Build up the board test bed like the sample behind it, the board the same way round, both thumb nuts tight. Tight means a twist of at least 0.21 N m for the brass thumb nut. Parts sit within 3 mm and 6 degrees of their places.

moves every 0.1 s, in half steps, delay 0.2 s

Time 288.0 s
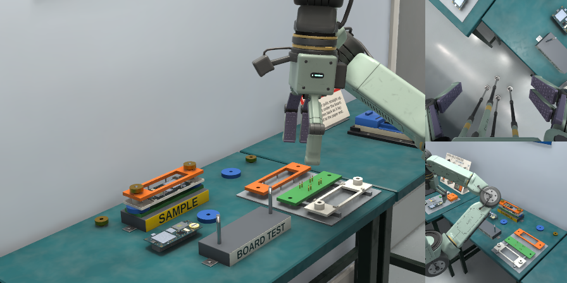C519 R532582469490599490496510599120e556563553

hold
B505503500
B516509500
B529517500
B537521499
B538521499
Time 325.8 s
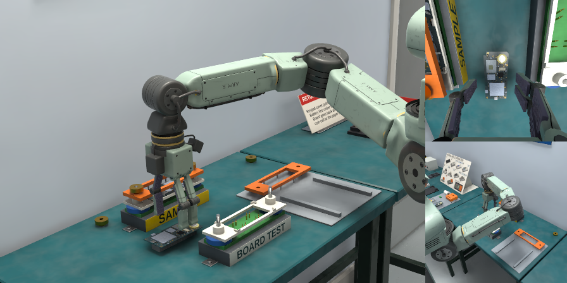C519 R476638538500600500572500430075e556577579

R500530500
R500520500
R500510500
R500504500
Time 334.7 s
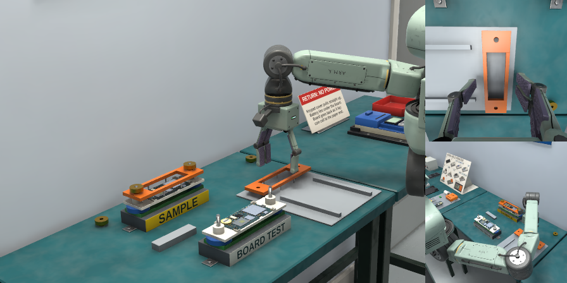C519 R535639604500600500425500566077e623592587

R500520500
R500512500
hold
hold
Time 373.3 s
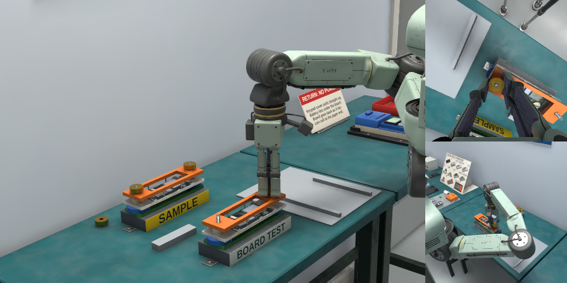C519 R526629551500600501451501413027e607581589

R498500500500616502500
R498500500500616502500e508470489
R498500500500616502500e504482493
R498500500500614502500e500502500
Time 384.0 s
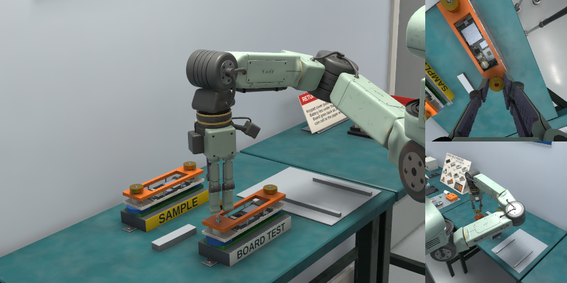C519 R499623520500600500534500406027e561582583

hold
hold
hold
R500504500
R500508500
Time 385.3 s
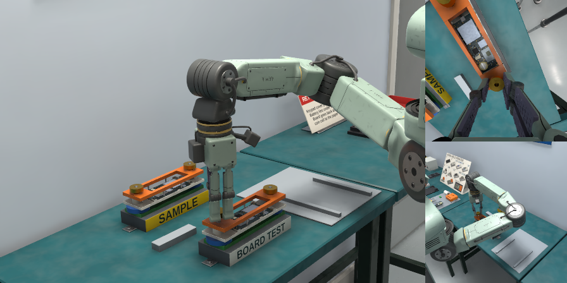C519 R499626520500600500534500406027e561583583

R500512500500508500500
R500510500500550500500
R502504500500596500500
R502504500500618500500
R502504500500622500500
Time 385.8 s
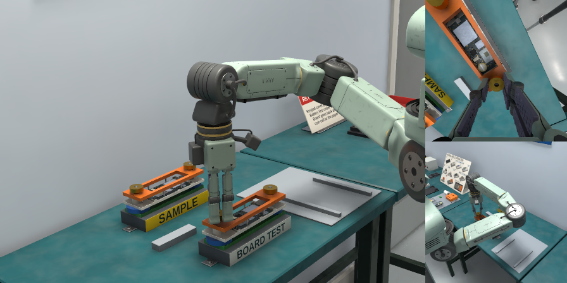C519 R499628520500600500510500401027e562581583

R500504500500624500500e516448489
R500504500500624500500e516456491
R500504500500624500500e507482495
R500504500500624500500e500506502
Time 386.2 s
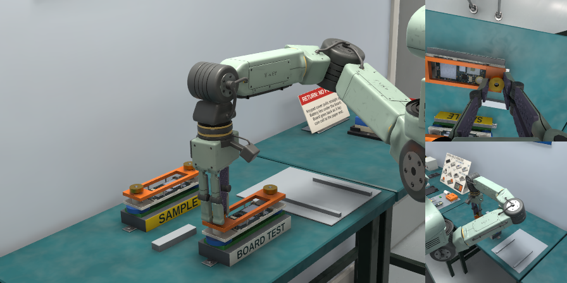C519 R499628520500600500429500429027e566571581

R500504500500624500500e498502500
R500504500500620500500e498500500
R500504500500626500500e500496498
R500504500500622500500e498508502
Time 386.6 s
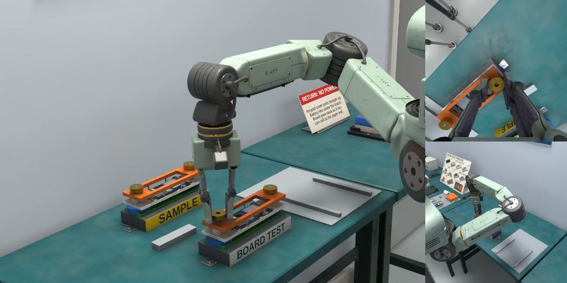C519 R499628520500600500401500511027e566571581

R500504500500622500500e500500500
R500504500500624500500e498504502
R500504500500622500500e500494498
R500504500500622500500e498502500
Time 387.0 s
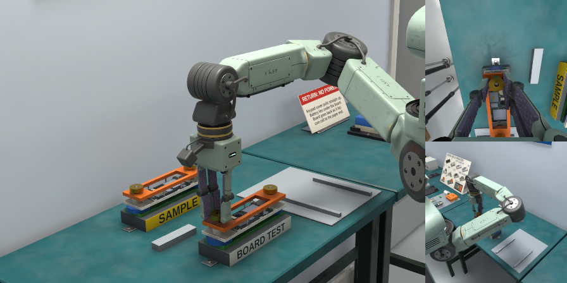C519 R499628520500600500447500585027e565571581

R500504500500622500500e500500500
R500504500500622500500e498508502
R500504500500622500500e500498498
R500504502500622500500e500502500
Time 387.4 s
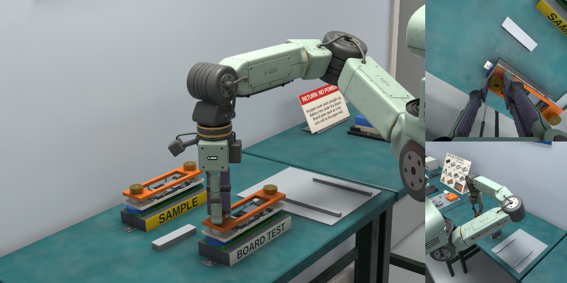C519 R499628520500600500543500590027e565571581

R500504502500624500500e500504502
R500504502500622500500e498506502
R500502500500622500500
R500502500500618500510e512466490
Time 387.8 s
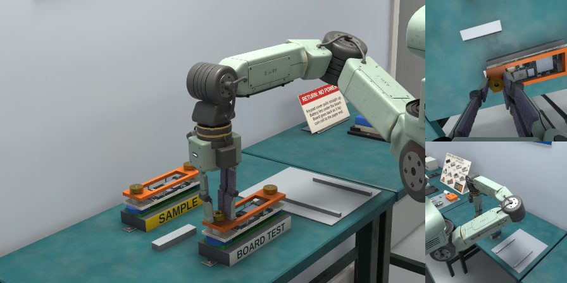C519 R499628520500600500597500524027e565571581

R500502500500572500500
R500502500500528500500
hold
R502500500500492500500
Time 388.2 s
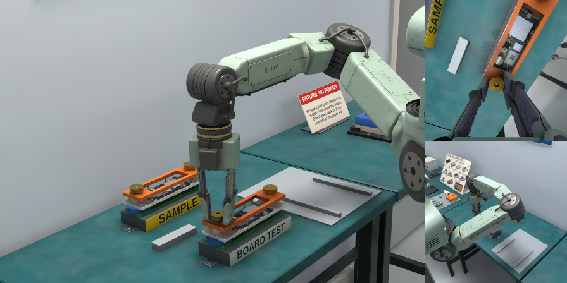C519 R499628520500600500595500469035e567567579

R500500500500450500500
R500500500500404500500
R500500500500384500500
R500500498500376500500e481552513
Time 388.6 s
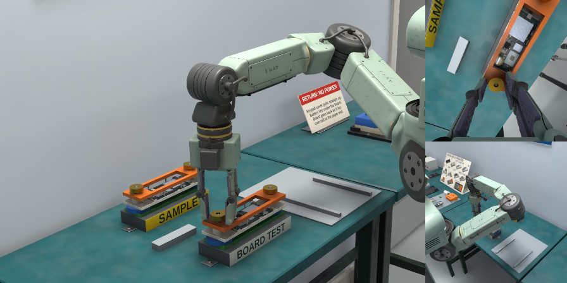C519 R499628520500600500600500502037e566570581

R500500498500376500500
R500502500500380500500
R500500500500380500500e489528502
R500500500500376500500e494510499
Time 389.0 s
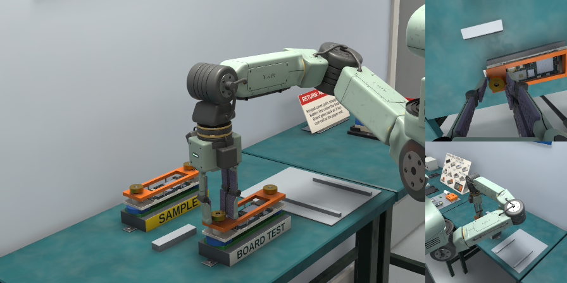C519 R499628520500600500561500579037e562580583

R500500500502378500500e502496500
R502500500500378500500e504494501
R502500500500378500500
R500500500500376500500e502498500
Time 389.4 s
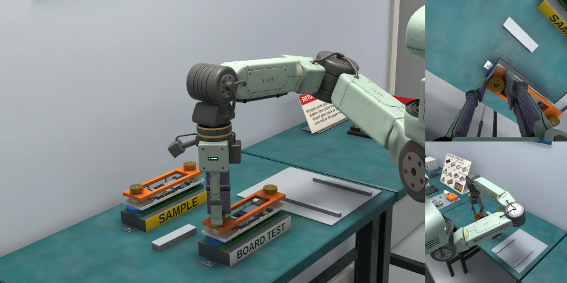C519 R499628520500600500476500597037e562581583

R500500500500380500500
R502500500500378500500e504496501
R500500500500378500500e500500500
R500500502500378500500e504488499
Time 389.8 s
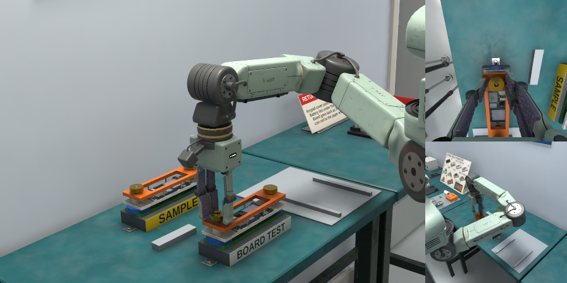C519 R499628520500600500409500541037e562582583

R500500500500378500500
R500500500500380500500e500500500
R500500500500376500500e502498500
R500500502500378500500e500502500
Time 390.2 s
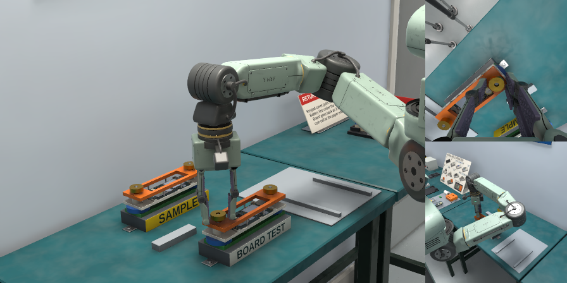C519 R499628520500600500406500465037e562582583

R500500500500376500500e500500500
R498500500500378500500e500498500
R498500500500380500500e500492498
R500500500500384500480
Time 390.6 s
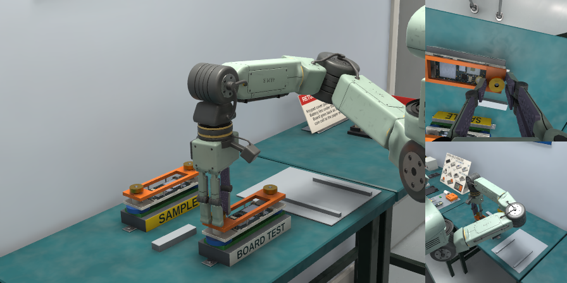C519 R499628520500600500479500402037e562582583

R500500502500426500500
hold
R500500500
hold
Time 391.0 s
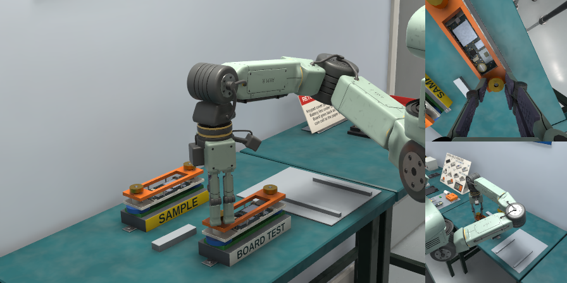C519 R499628520500600500534499406029e562584583

hold
hold
hold
hold
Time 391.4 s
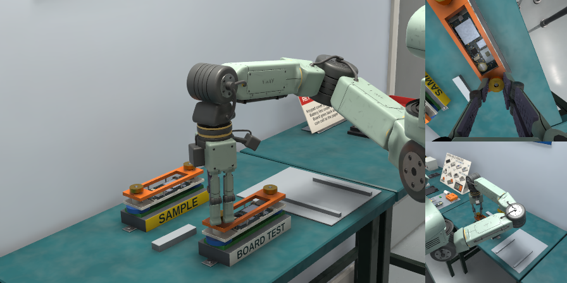C519 R499628520500600500533500406027e562584583

hold
R500500500502550500500
R500500500502598500500
R500500500500620500500
R500500500500624500500e518448491
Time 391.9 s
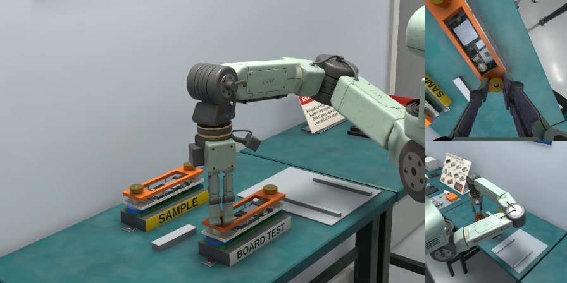C519 R499628520500600500500500400027e563580583

R500500500502624500500
R500500500502622500500e507474493
R500500500502622500500e505488497
R500500500500620500500e498498498
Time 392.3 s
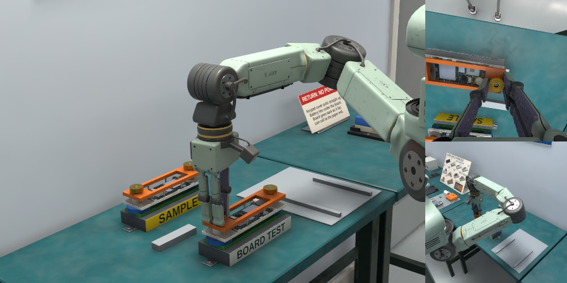C519 R499628520500600500429500430027e566572581

R500500500500620500500e500498500
R500500500500622500500e496506501
R500500500500624500500e500496498
R500500500500622500500e500500500
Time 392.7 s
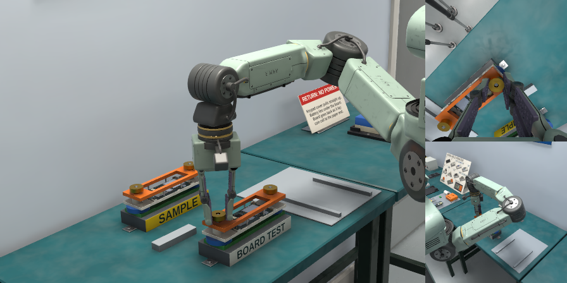C519 R499628520500600500401500511027e566572581

R502500500500624500500e498504500
R502500500500622500500e498506502
R502500500500624500500e498498498
R502500500498622500500e500496498
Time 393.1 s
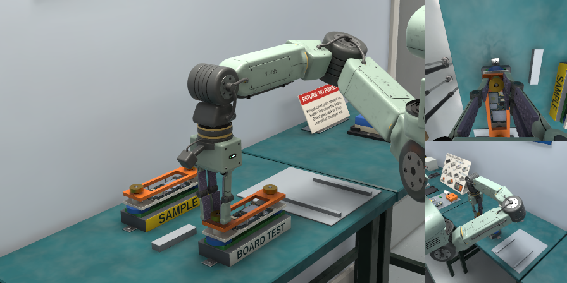C519 R499628520499600500447499585027e565572581

R500500500498624500500e500496498
R500500500500622500500e500498500
R500500500500622500500e496508501
R502500500498624500500e502500500
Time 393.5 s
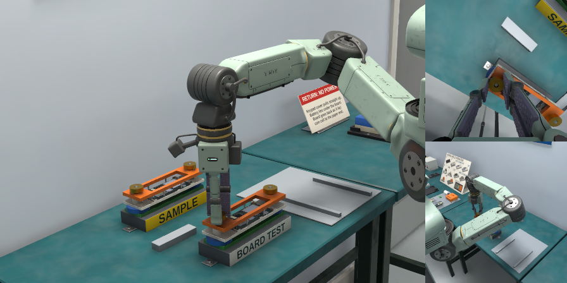C519 R499629520500600501532500595027e565571581

R500500500498622500500e500502500
R500500500500622500500e500496498
R500500500500622500500e502494498
R500500500500614500510e502496500
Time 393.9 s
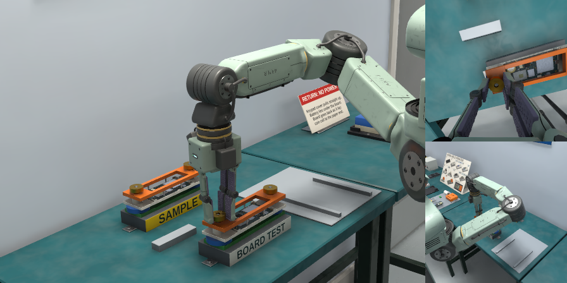C519 R499629520500600501597500523027e565571581

R500500500500574500500
R500500500500530500500
hold
R500498500500492500500
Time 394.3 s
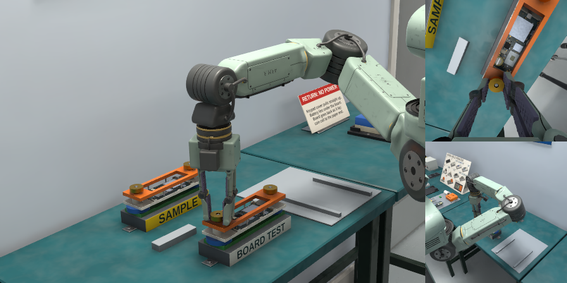C519 R499629520500600500595500469034e566570580

R500500500500448500500
R500500498500404500500e487544512
R500500498500384500500
R500500500500376500500
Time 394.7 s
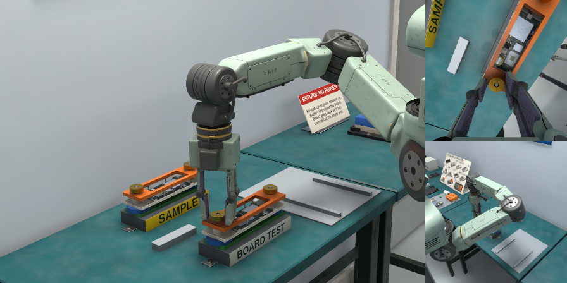C519 R499628520500600500600500502037e564574582

R500500500500380500500
R500500498500376500500e493518503
R500502500500376500500
R500500500500378500500e500500500
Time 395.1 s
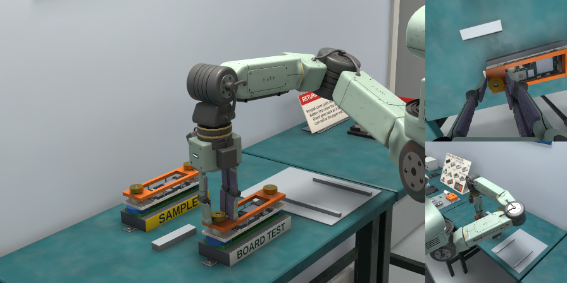C519 R499628520500600500569500573037e562582583

R500500500500378500500e502498500
R502500500500380500500e504490499
R502500500500380500500e504496501
R500500500500376500500e500502500
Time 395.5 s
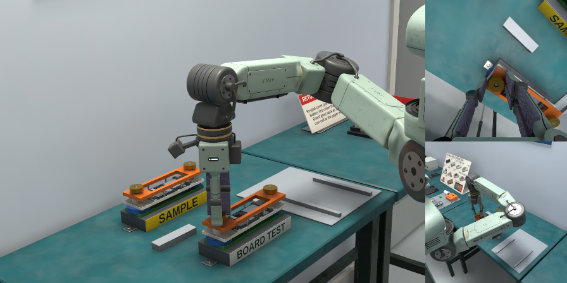C519 R499629520500600500476500597037e562582583

R500500500500376500500e500500500
R500500500500376500500
R502500500500378500500e502498500
R500500500500380500500
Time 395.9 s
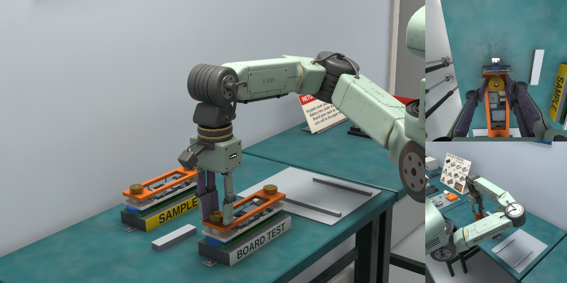C519 R499628520500600500414500551037e562583583

R500500502500378500500e502492498
R500500500500378500500e500500500
R500500502500376500500e504490499
R500500500500376500500e502498500
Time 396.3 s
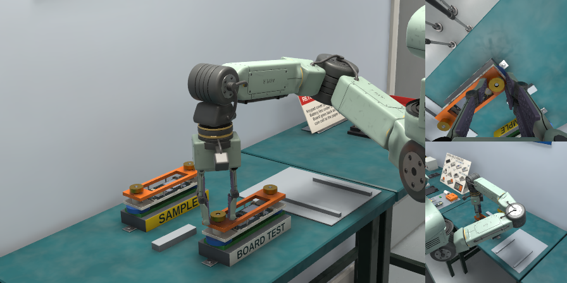C519 R499629520500600500406500466037e562582583

R500500500500376500500e498502500
R500500500500376500500e498502500
R498500500500380500500
R498500500500388500480
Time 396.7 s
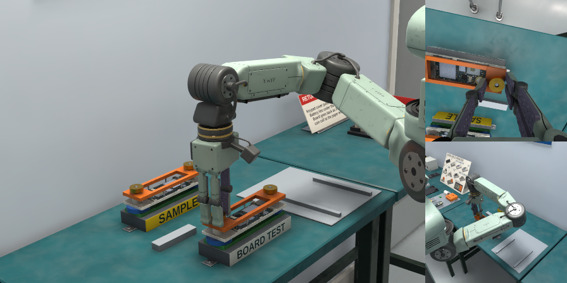C519 R499629520500600500480500402037e562582583

R498500500500426500500
R500500502500474500500
hold
R500500502502500500500
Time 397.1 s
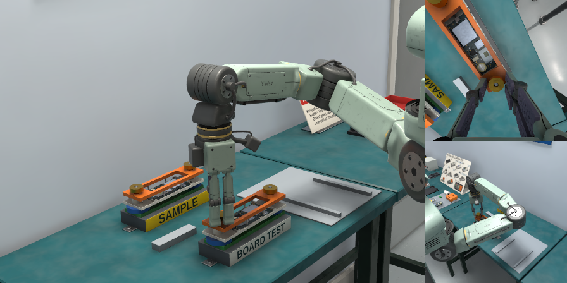C519 R499628520500600500534500406028e560587583

hold
hold
hold
hold
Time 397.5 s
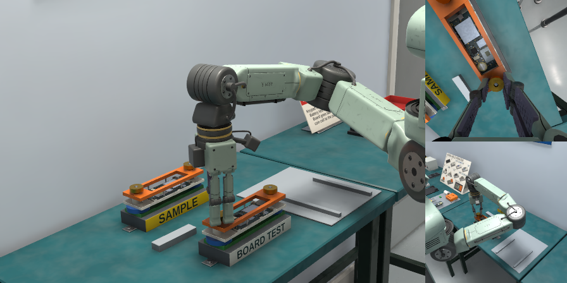C519 R499629520500600500534500406027e560587583

hold
R502500502500550500500
R502500502500600500500
R502500502500622500500e518448493
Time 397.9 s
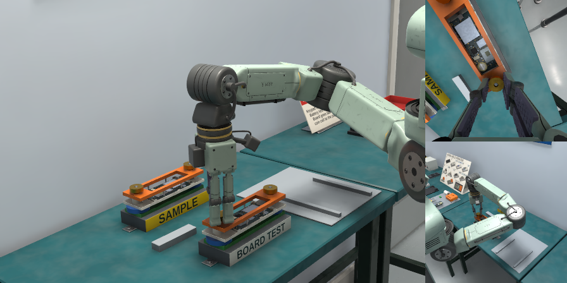C519 R499629520500600500522500402027e561586583

R502500502500624500500
R502500500500626500500
R502500500500624500500
R502500500500626500500e512466492
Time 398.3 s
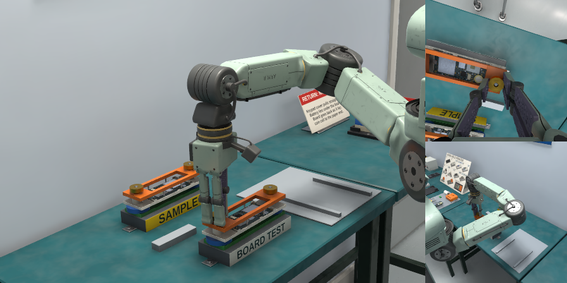C519 R499629520500600500430500429027e564576582

R502500500500624500500e505484495
R502500500500622500500e498504500
R502500500500622500500e502498500
R502500498500624500500e498502500
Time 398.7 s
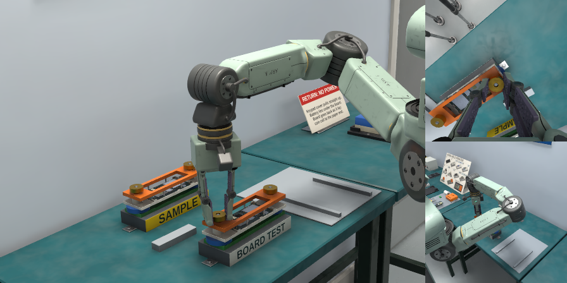C519 R499629520500600500401500511027e566572581

R502500498500622500500e500496498
R500500498500622500500e496506501
R500500498500622500500e500496500
R500500498500622500500e498502500
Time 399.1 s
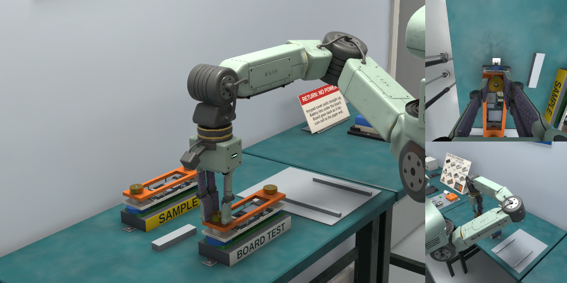C519 R499629520500600500447500585027e565572581

R500500498500622500500e502492498
R500500500500624500500e498502500
R500500500500624500500e498502500
R500500500500622500500e498506502
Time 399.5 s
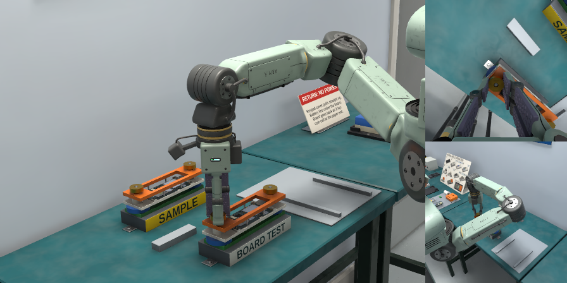C519 R499629520500600500533500594027e565571581

R500500500500620500500e500496498
R498500500500622500500e500500500
R498500500500624500500e502498500
R500500500500624500500e500500500
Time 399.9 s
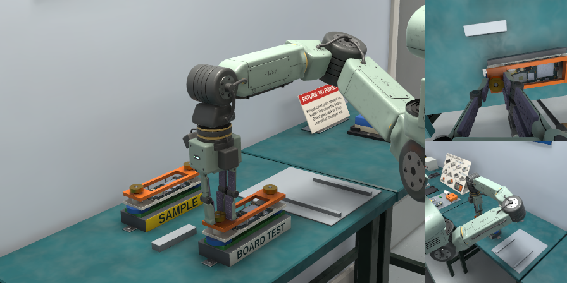C519 R499629520500600500590500544027e565571581

R500500502500614500510
R500500502500574500500e505484495
R500500500500528500500
hold
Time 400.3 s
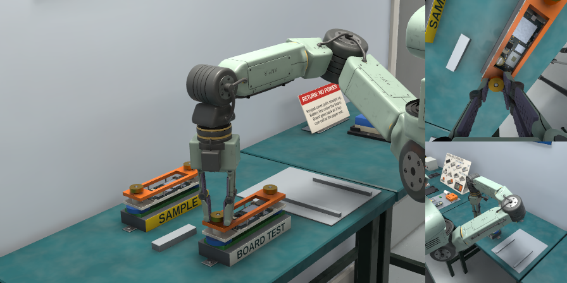C519 R499629520500600500595500469036e566569580

R500500500500492500500
R500498500500450500500
R500498500500404500500
R500500500500384500500e484548511
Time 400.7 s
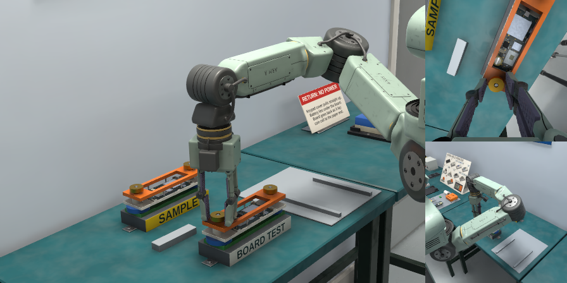C519 R499629520500600500600500492037e566571581

R500502500500378500500
R500502498500378500500
R500500498500378500500
R500500500500378500500e496510501
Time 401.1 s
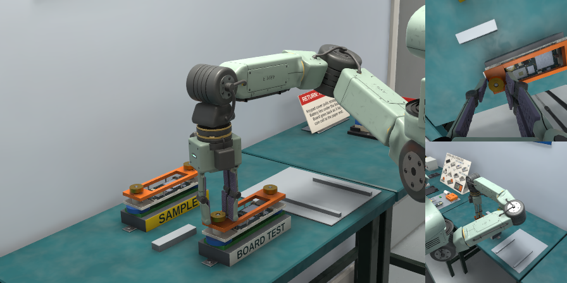C519 R499629520500600500569500572037e562580583

R500500500500376500500
R502500500500376500500e502492498
R500500500500378500500
R502500500500376500500e506488499
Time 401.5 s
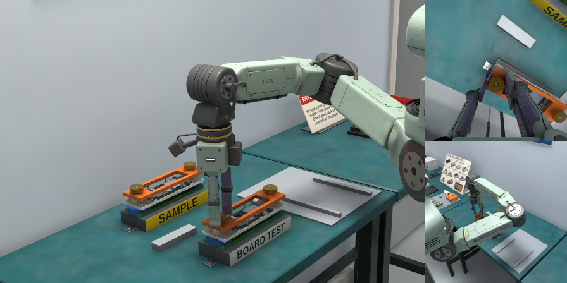C519 R499629520500600500498500600037e562582583

R500500500500376500500
R500500500500380500500e504494501
R500500500500376500500e500500500
R502500502500376500500e502498500
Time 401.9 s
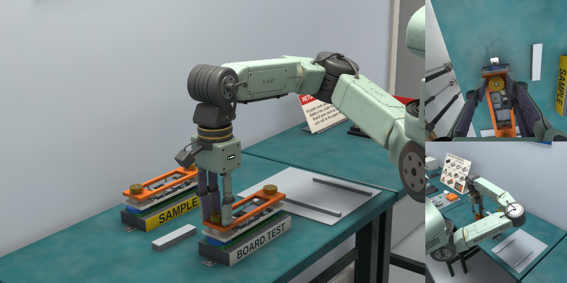C519 R499629520500600500421500561037e562582583

R500500500500380500500e502504502
R500500500500378500500e500508502
R500500500500376500500e504496501
R500500500500376500500
